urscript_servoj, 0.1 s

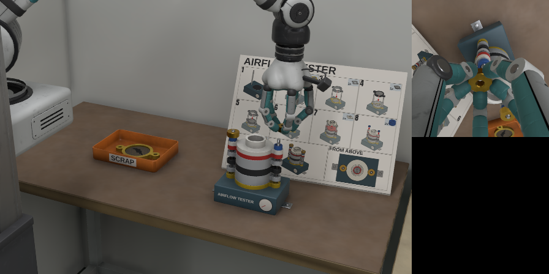R joints 56 37 89 0 53 -155, 388 -495 199, 0 0 -100, -16 99 0, 22, tips 0 -19 146, 17 -6 147, 11 16 146, -11 15 147, -18 -6 147. Torso joints 736. Camera -783 -767 690, 85 33 -40, 37 -93 2
servoj([0.9831, 0.6489, 1.5599, -0.0058, 0.9322, -2.7134])
rq_move(219)
set_thumb([0.000, -0.019, 0.146])
set_index([0.017, -0.006, 0.147])
set_middle([0.011, 0.016, 0.146])
set_ring([-0.011, 0.015, 0.147])
set_little([-0.018, -0.006, 0.147])
set_torso([0.736])

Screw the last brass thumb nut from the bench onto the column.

servoj([0.9824, 0.6495, 1.5795, -0.0012, 0.9202, -2.8987])
rq_move(243)
set_thumb([0.000, -0.005, 0.139])
set_index([-0.002, 0.000, 0.136])
set_middle([0.000, 0.002, 0.136])
set_ring([0.001, -0.001, 0.135])
set_little([0.002, -0.001, 0.136])
